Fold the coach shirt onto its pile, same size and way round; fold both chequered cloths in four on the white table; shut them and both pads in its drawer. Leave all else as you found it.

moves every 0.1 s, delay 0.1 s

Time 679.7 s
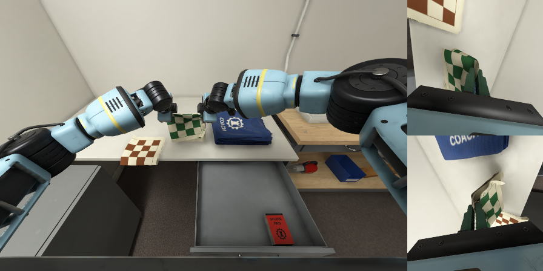C542 R498591387471571564501567426005e568530303 L461591387495574567500433574005e408561298 E500542

R498501529506500501500 L498501528506500500500
R497503528506500500500 L498503527506500500500
R497501528506500500500 L498502528506500500500
R497501528506500500500 L498502527506500500500
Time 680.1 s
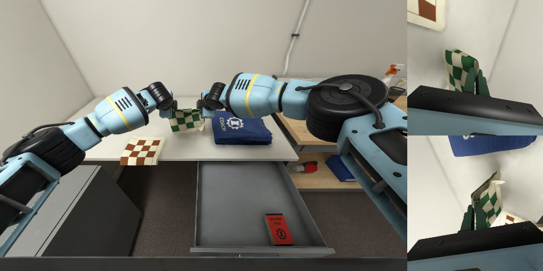C542 R497592398470566569500572431005e562536304 L460592398495569573499427569005e412562300 E500542

R497502527506500500500 L499502525506500500500
R498505519505500500500 L499505519505500500500
R499507510504500500500 L499508510503500500500
R499510502 L500510501502500500500
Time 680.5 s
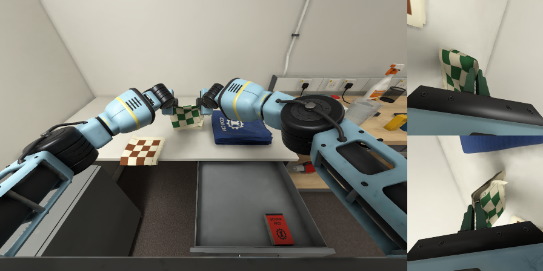C542 R496593408471561574500577436005e554545304 L460593408494563578499422563005e419562301 E500542

R500513496 L500512496
R501515493 L500514493
R501514492e506497500 L500514492
R500513490501500500500 L500513490
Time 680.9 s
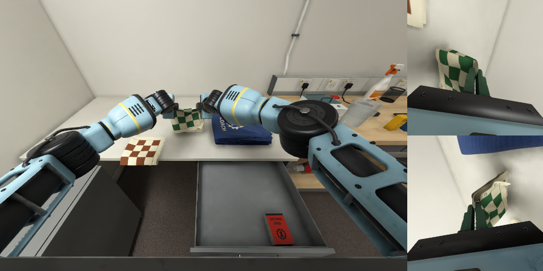C542 R496598408471559575501579438005e554547304 L460598408494561579499421562005e418566300 E500542

R500511488 L500511488501500500500
R501510485502500500500 L500510485502500500500
R501507483503500500500e520501501 L501508483503500500500e483506494
R500506482503500500500 L500507481503500500500
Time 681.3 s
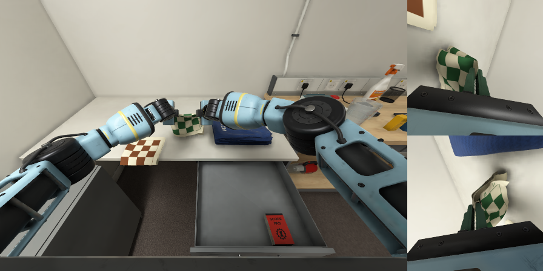C542 R496604403471558576501580439005e558545305 L460603403494560580499420560005e414569298 E500542

R500507482503500501500 L500507482
R500505482503500501500 L500506482502500500500
R500507482503500500500 L500507482503500500500
R500507482503500500500 L501507482503500500500
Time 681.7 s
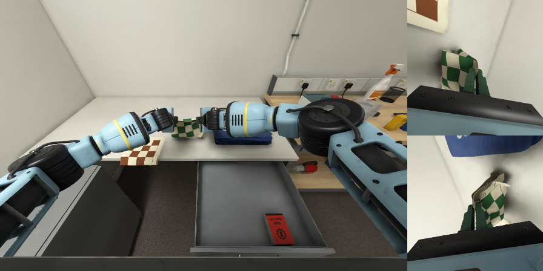C542 R496606394470555578500582443005e567547305 L460606394494557582499418558005e407572295 E500542

R500508481503500500500 L501507481503500500500
R500506482503500500500 L500507482503500500500
R500506482503500500500 L500507482502500500500
R500507482503500500500 L500507482502500500500
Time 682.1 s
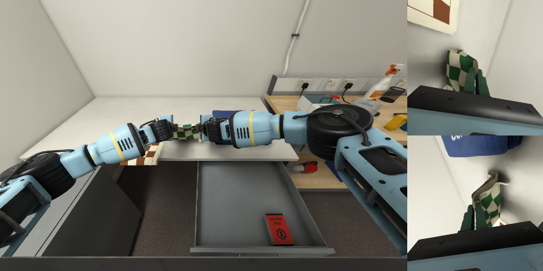C542 R496609386471551581500585447005e573551304 L460610385494554584499416554005e401577291 E500542

R500508483503500500500 L500508482503500501500
R500510484503500500500e505508499 L500511484504500501500
R500512485503500500500e504510499 L500512485504500500500
R500513486504500500500e504513498 L500513485503500500500
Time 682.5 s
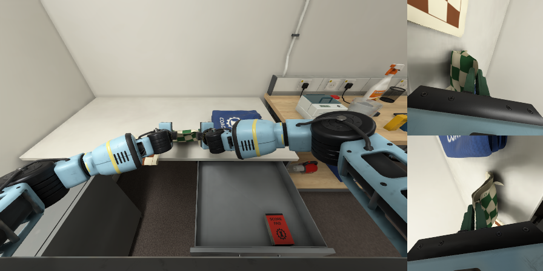C542 R496613378470548583501587450005e576554304 L460613378494550587500413550005e398581287 E500542

R500513486504500501500e504514498 L500513486503500500500
R500512486504500501500 L501513486504500500500
R500514485503500500500 L501514485504500500500
R500513485504500500500 L500512485504500500500
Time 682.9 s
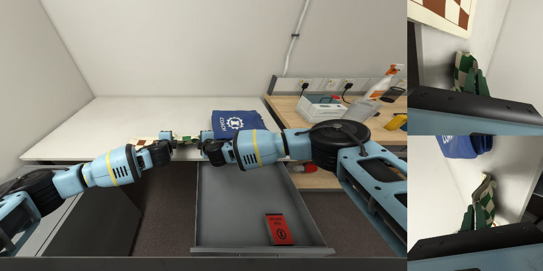C542 R496619372470543585500589455005e577560303 L460619372494545589500411545005e396585283 E500542

R500513485504500500500 L500513486503500500500
R500513486504500500500 L500514486503500500500e497506493
R500513487503500500500 L500513487504500500500e497506493
R500513488503500500500 L500513488503500500500
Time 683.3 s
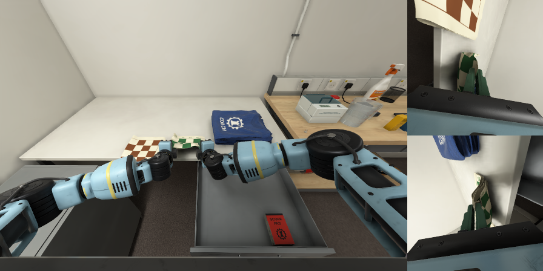C542 R497625366470539587500591459005e578566302 L460625366494541591500409541005e395589280 E500542

R500514488503500500500 L500514488502500500500
R500513489503500500500 L500513489503500500500
R500512489503500500500 L500513489503501500500
R500511490503500500500 L500512490503500500500
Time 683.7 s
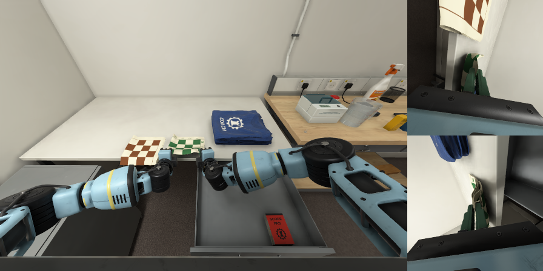C542 R497631361471536589500593463005e578572300 L460631361494537593500407537005e394593277 E500542

R499510492 L500509492502500500500
R500508494502500500500 L501508494501500500500
R500505496 L500505496
R500503498 L500503497501500500500
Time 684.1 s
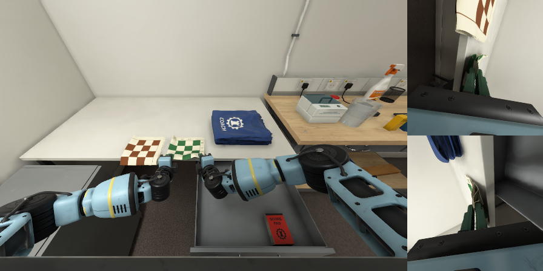C542 R496634358470533590500594465005e578575299 L460634358494535594500406535005e394595275 E500542

hold
hold
hold
R500499500500500500510e499496502
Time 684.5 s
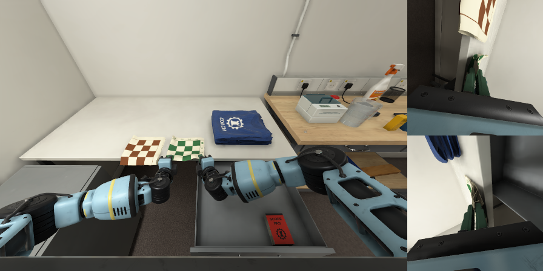C542 R496635357470533590500594466005e577576299 L460635357494534594500406534005e394596275 E500542

R500498501500500500507
R500497501
R500498501500500500506
R501498501
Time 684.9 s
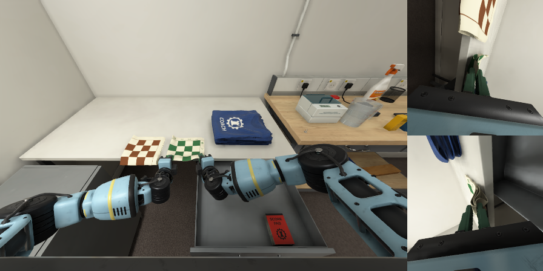C542 R496634357470533590500594466012e577574299 L460635357494534594500406534005e394595275 E500542

R500498501
hold
hold
hold
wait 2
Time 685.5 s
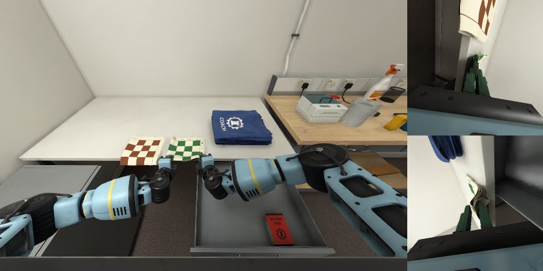C542 R496633358470533590500594466018e577574300 L460635357494534594500406534005e394595275 E500542

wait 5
R500501500500500500494
R500502499500500500490
R500502499
R500502499500500500495
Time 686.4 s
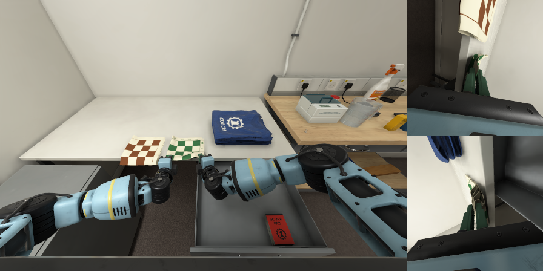C542 R496634357470533590500594466007e577575299 L460635357494534594500406534005e394595275 E500542

R500502500
R500503500
hold
hold
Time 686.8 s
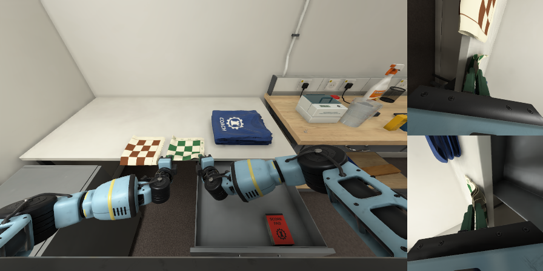C542 R496635357470533590500594466005e577575299 L460635357494534594500406534005e394595275 E500542

hold
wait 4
R500497500499500500500 L500497500498500500500
R500494500497500500500 L500494500497500500500
R501490500495500500500 L500489501495500500500
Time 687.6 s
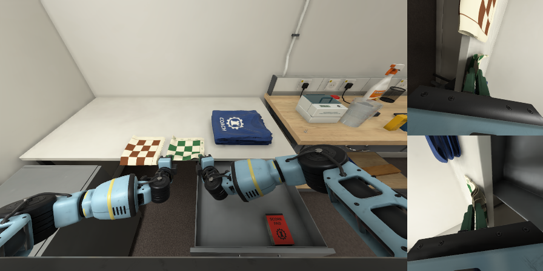C542 R496634357470534589500594465005e577575299 L460634357494536593500407536005e394595275 E500542

R500487500493500500500 L500487501493500500500
R500484500491500500500 L500483501492500500500
R501482500490500500500e505475505 L500482501490500500500
R501480500489500500500e504472505 L499480501490500500500
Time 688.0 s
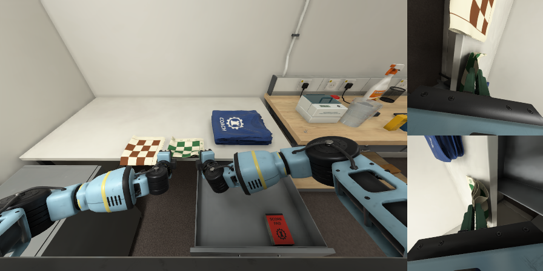C542 R497628357470543585500589455005e579569301 L460628357495545589500411545005e393591277 E500542

R500480500489500499500e504473504 L500480501490500500500
R500481499489500499500e503474503 L500481500489499500500
R501480500490500500500e503474502 L501480500489499500500
R501480499490500500500 L501480499490500500500
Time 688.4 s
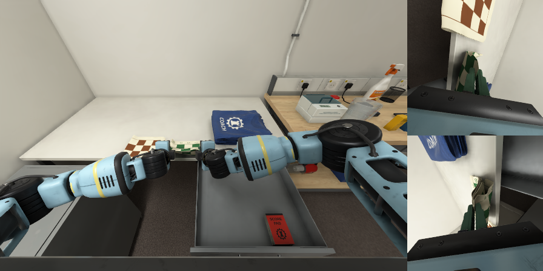C542 R497619357470556577501581442005e581558303 L460619357494559581499419559005e392584281 E500542

R502481498490500500500 L501480499491500500500
R502480498491500500500 L501479499491500500500
R502480498491501500500 L502479498491500500500
R501480498491500499500 L501479498491500500500e503482510
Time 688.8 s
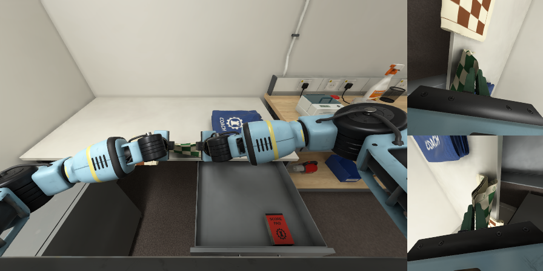C542 R497611357470566569500573431005e583547303 L460611357494569572500428569005e393578285 E500542

R501480498491500499500 L501480499491500500500
R502479498490500500500 L501479499491500500500
R502480498490500500500 L502479498491500500500
R503481497491500500500e501481497 L503481497492500500500
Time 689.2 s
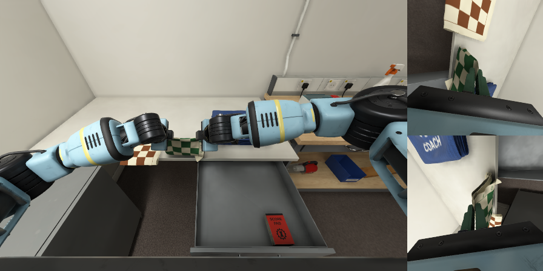C542 R498602356470575560500563422005e584538302 L461602356495578562500438578005e394571288 E500542

R505483495492500500500e503482496 L505483496492499500500
R511488492494500500500 L510488492493499500500
R515493489495500500500 L515492489495500500500
R516496489496500500500 L516496489496500500500
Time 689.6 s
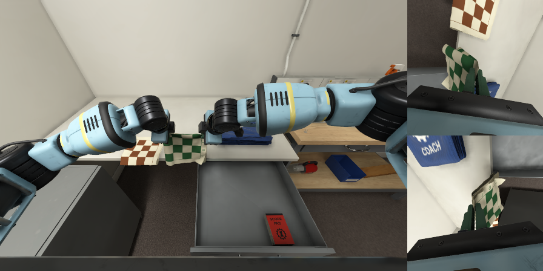C542 R502595353470581551500554416005e588531299 L465595352494585553500447585004e399567293 E500542

R513496491497500500500 L514496491497500500500
R510498493497500499500 L510497494497500500500
R507498495 L507498496
R504499497 L503499498
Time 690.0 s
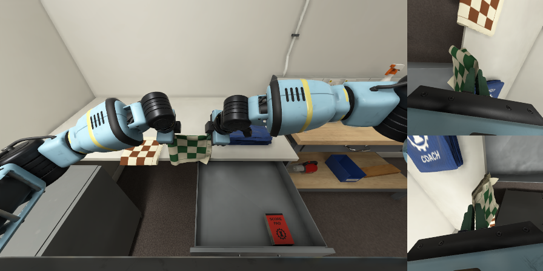C542 R506594349471583548501551414005e593530298 L470594350494587550500450587004e403566295 E500542

R501500499499500500500
hold
hold
R500500500
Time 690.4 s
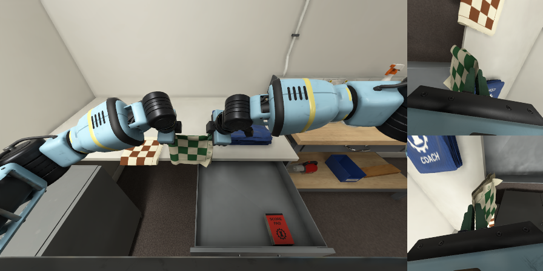C542 R507594349471583548501550413005e593530297 L470594349494587550500450587004e403566295 E500542

hold
hold
hold
hold
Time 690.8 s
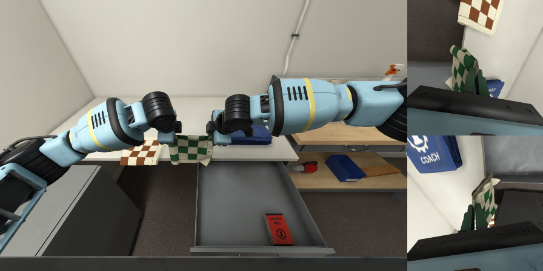C542 R507594349471583548501550413005e593530297 L470594349494587550500450587004e403566295 E500542

hold
hold
hold
hold
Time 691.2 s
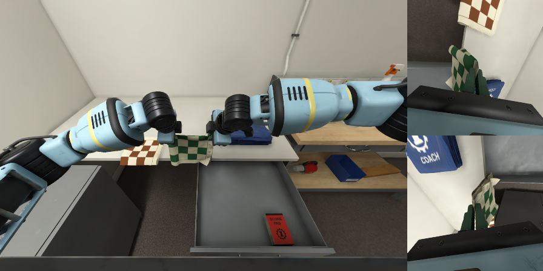C542 R507594349471583548501550413005e593530297 L470594349494587550500450587004e403566295 E500542

hold
hold
hold
hold
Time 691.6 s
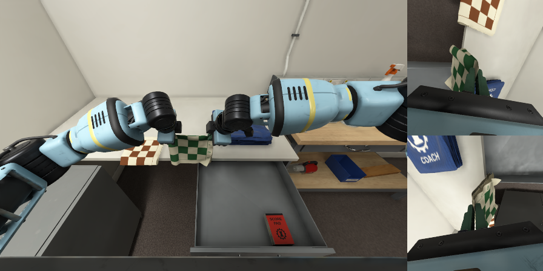C542 R507594349471583548501550413005e593530297 L470594349494587550500450587004e403566295 E500542

hold
hold
hold
hold
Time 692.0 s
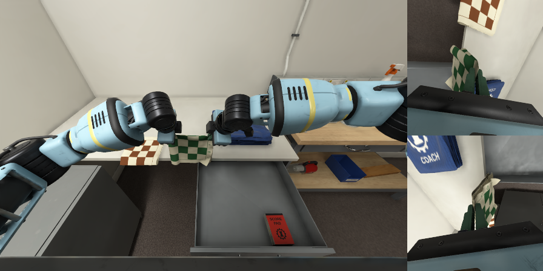C542 R507594349471583548501550413005e593530297 L470594349494587550500450587004e403566295 E500542

hold
hold
hold
hold
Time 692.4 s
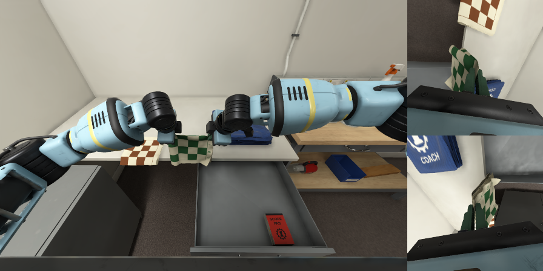C542 R507594349471583548501550413005e593530297 L470594349494587550500450587004e403566295 E500542

hold
hold
hold
hold
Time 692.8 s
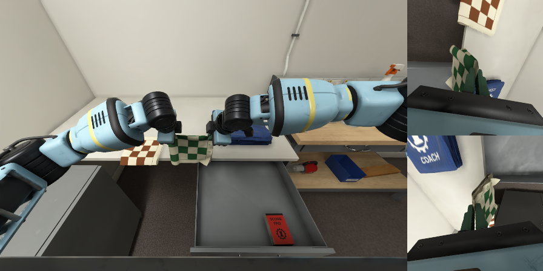C542 R507594349471583548501550413005e593530297 L470594349494587550500450587004e403566295 E500542

R505501500 L505501500
R511502500 L511502500
R518503500 L518503500
R523504500 L523504500
R528505500 L528504500
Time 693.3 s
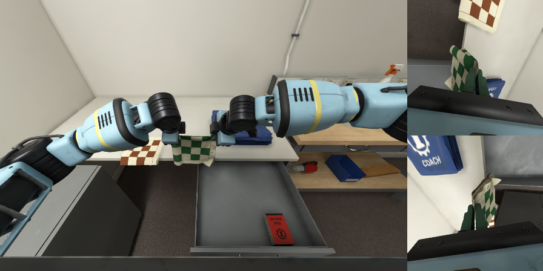C542 R512595349471583548501550414005e599531295 L476595349494587550500450587004e409567297 E500542

R532506500e525502487 L532505500
R533506499499501501500e526502485 L533505500
R534506500e526503484 L534506500
R533506500 L534506500500500499500
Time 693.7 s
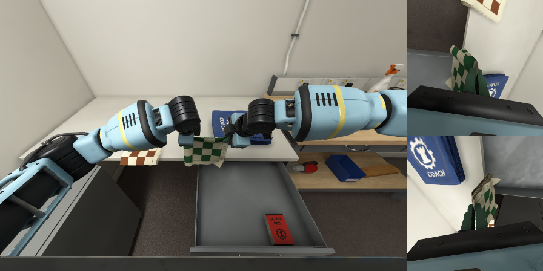C542 R524597349471583548500550413005e607532291 L487597349494587550500450587004e418567300 E500542

R534506500 L534506500
R534507500 L534506500
R533508500 L534508500
R531512502499500500500 L532512502
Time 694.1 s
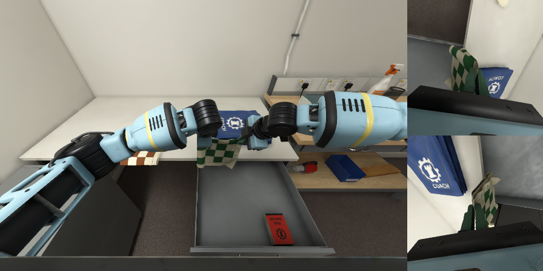C542 R539600349471583548500550413005e618535283 L502600349495587550499450587004e431568302 E500542

R530515503e514506487 L530515504499500500500
R529518504498500500500 L530517504
R529517504 L530517504499500500500
R530518503498500500500 L530517504
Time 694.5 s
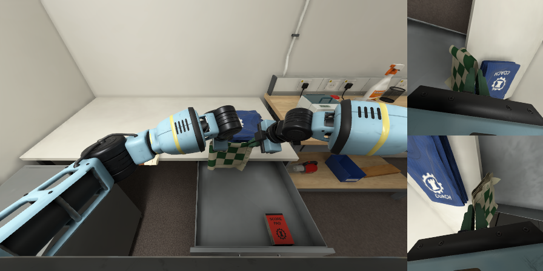C542 R552606351470583547500549413005e625538277 L516605351494587549499451587004e445569302 E500542

R529516504 L529517503499500499500
R529517504499500500500 L529517503
R526517504 L526516504499500500500
R518517503499500500500 L518516504
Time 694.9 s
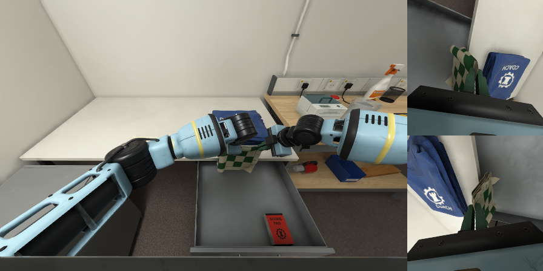C542 R565613352471584545500548412005e629542273 L528613352495588547499453588004e459571299 E500542

R509517503e499504502 L510517503
R504517503e497503504 L504518502e506504497
R502517502 L503518502
R502516500 L502515501
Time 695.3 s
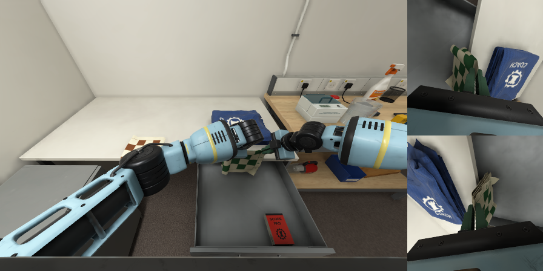C542 R570621353471584545500547412005e629545273 L534621354494588547499453588004e467572296 E500542

R500514498 L500514498
R496511495 L496510495
R492508493 L492509493
R490507492 L489507492
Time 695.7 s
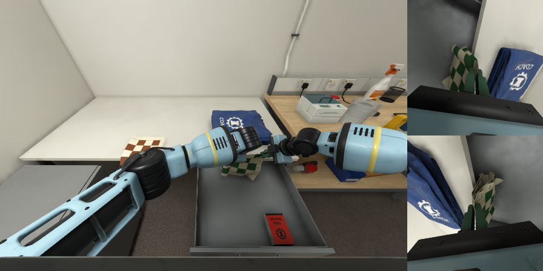C542 R569627352471584545500547412005e629547273 L533627352495588547499453588004e464576295 E500542

R489506492 L489506492
R487505492 L487505491
R485503492 L485504491
R483502491 L483502491
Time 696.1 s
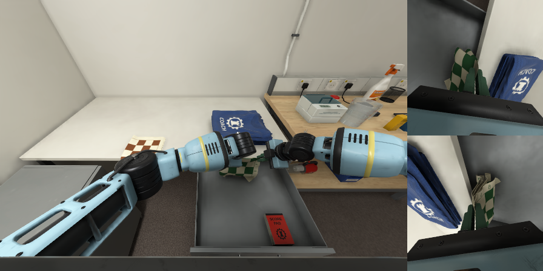C542 R565629349471584545500547412005e628549274 L529629349495588547499453588004e459578296 E500542

R483502491 L484502491
R484502491 L484503491
R484502491 L484503491
R484503491e495501506 L484503491
